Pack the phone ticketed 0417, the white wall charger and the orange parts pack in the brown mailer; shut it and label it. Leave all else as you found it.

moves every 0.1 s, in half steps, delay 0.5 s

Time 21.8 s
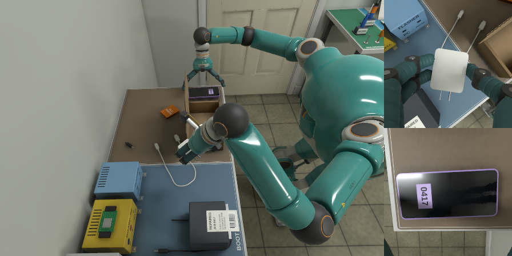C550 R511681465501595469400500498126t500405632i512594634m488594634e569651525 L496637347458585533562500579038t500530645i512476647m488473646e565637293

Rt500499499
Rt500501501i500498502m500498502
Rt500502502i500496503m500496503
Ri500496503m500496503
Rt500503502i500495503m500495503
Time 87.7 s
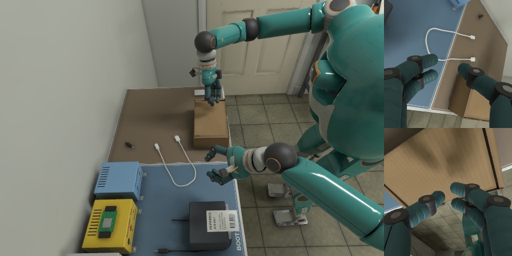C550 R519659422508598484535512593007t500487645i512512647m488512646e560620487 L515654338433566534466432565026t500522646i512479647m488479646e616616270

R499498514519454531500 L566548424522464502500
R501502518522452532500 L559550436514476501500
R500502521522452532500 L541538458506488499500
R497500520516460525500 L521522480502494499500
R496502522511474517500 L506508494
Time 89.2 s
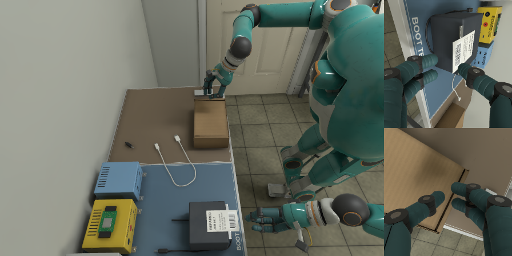C550 R516659432456590506456473586008t500487645i512512647m488512647e563614500 L540669306417555511446416507025t500521646i512479647m488479646e658631272

L477502503t500502501i500500501m500500501
L481500503
L489500501
L496500500
hold
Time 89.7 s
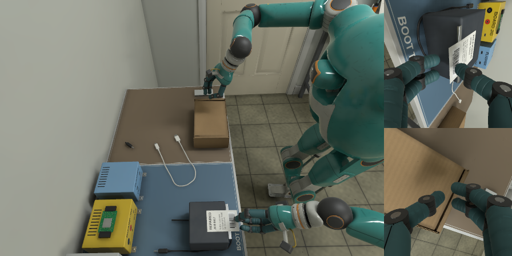C550 R516659432456590506456473586008t500487645i512512647m488512647e563614500 L532672307417555514446416509019t500517645i512482646m488481646e648632271

Lt500495500i500505500m500505500
Lt500494500i500506500m500506500
Li500506500m500506500
Lt500494500i500506500m500506500
Lt500494500i500506500m500506500
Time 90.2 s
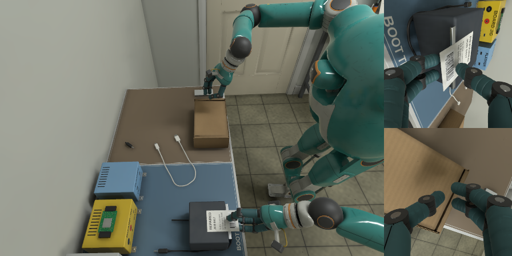C550 R516659432456590506456473586008t500487645i512512647m488512647e563614500 L528672308417555514446416509020t500519646i512482647m488481647e645633271

Lt500494500i500506500m500506500
L500498500t500499499i500506499m500506499
L500498500t500497499i500502499m500502499
L498496501t500494497i500503498m500503498
L498494501t500491496i500503498m500503498
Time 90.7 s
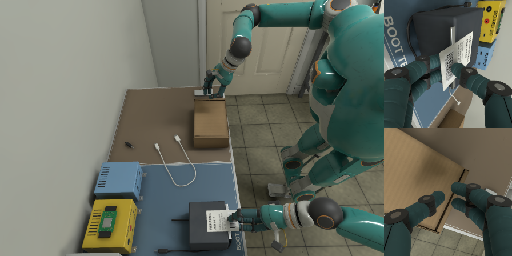C550 R516659432456590506456473586008t500487645i512512647m488512647e563614500 L528672308417554514446416509005t500511646i512489647m488489647e645633271

L498494501t500490496i500505498m500504498
Li500506497m500505498
hold
Li500507497
hold
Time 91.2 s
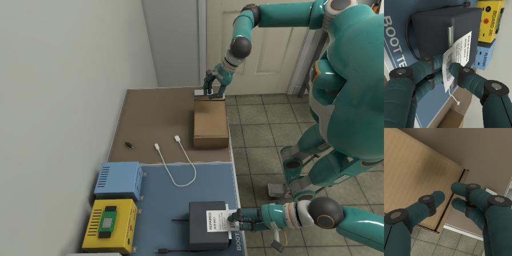C550 R516659432456590506456473586008t500487645i512512647m488512647e563614500 L528671308417555514446416509000t500509645i512493646m488493646e645632271

hold
L498490501
L498480501
L496466502
L495456503
L493448508500502500500e486458487
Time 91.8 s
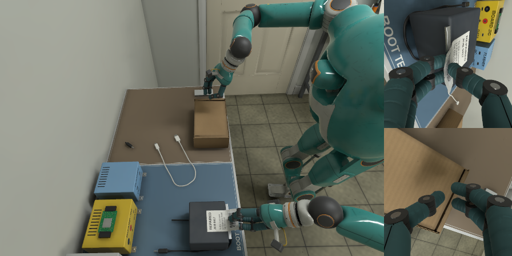C550 R516659432456590506456473586008t500487645i512512647m488512647e563614500 L528671308417554514446416509000t500507645i512493646m488494646e645632271

L492444518499506498500
L483452552498518496500
L475460584498530496500
L473468601497542495500
L475472606497548495500
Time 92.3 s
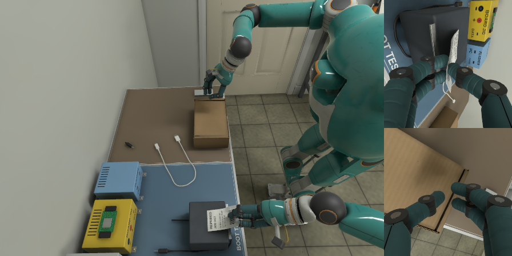C550 R516659432456590506456473586008t500487645i512512647m488512647e563614500 L527663308417555514446416509000t500507645i512494646m488494646e643625269

L477476605496554493500
L483480607497558490500
L485484611497562490500
L488488613498566492500
L489490615498566492500
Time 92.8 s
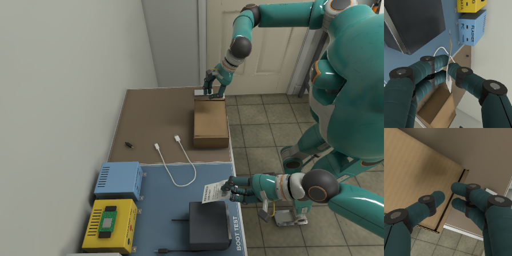C550 R516659432456590506457473586008t500487645i512512647m488512647e563614500 L522652328426558533447419525000t500507645i512494646m488494646e625612268

L492494616496564493500
L495500616496562493500
L495506614496558493500
L495512614496552493500
L494518612497546495500
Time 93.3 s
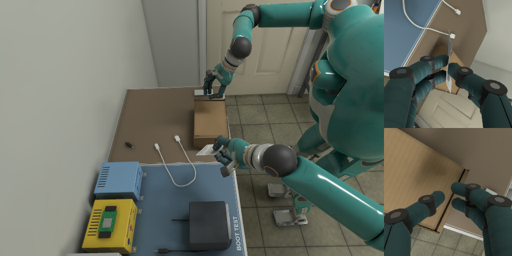C550 R516659432456590506456473586008t500487645i512512647m488512647e563614500 L518647358458564564463423553000t500507645i512494646m488494646e599621278

L495526609498536496500
L494528599498526496500
L494524574499514498500
R500500500 L495516546500504500500
L497508520500500500500
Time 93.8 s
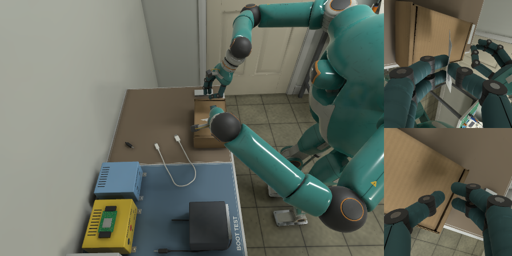C550 R516659432456590506456473586008t500487645i512512647m488512647e563614500 L517649390502568573491427568000t500507645i512494646m488494646e571627305

L500502504
hold
hold
L500510496
L500522491499498498500
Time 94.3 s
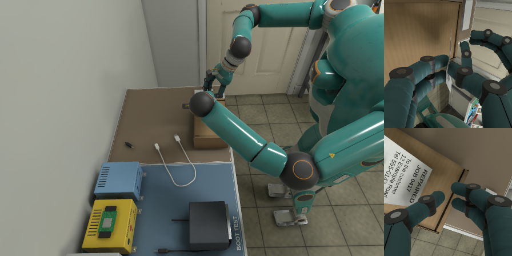C550 R516659432456590506456473586008t500487645i512512647m488512647e563614500 L516655410516569571502428570000t500507645i512494646m488494646e563628322

L498528488496496497500
R499500498 L498530488496496497500
R500504487 L500532487496498497500
R499510473 L501532488496498497500
R499516460501498502500 L501528488496496497500
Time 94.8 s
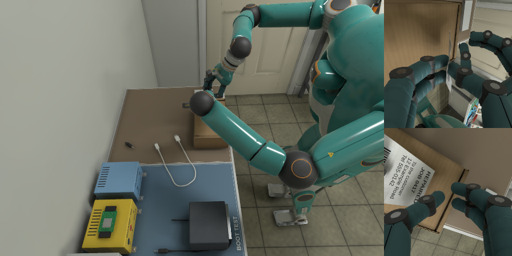C550 R516659432456590506456473586008t500487645i512512647m488512647e563614500 L517657410516569571501428570000t500507645i512494646m488494646e564629321

R498520454 L499524489
R499522455 L499514494
R500524462
R500526475498498501500
R500528487 Lt500494498i500504499m500503499
